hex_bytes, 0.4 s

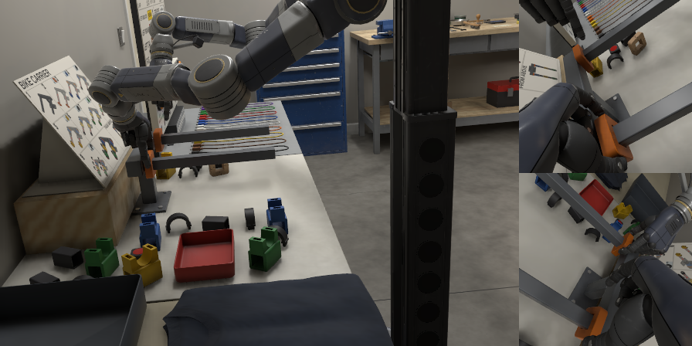R -282 325 1477, -9 99 11, 4 11 -99, 51, tips 15 2 125, 15 91 126, 6 44 74, -10 40 66, -21 39 59. L -306 394 1268, 11 99 2, 5 1 -100, 36, tips 16 -9 125, 16 -76 125, 6 -45 63, -10 -43 56, -22 -42 51. Base. Camera 560, -3 34 94, 100 8 0

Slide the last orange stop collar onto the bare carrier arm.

8048007FD8008008007908008008008008008008008008008008008008008008007A78037F4800800800C86800800800800800800800800800800800800800800800800800800
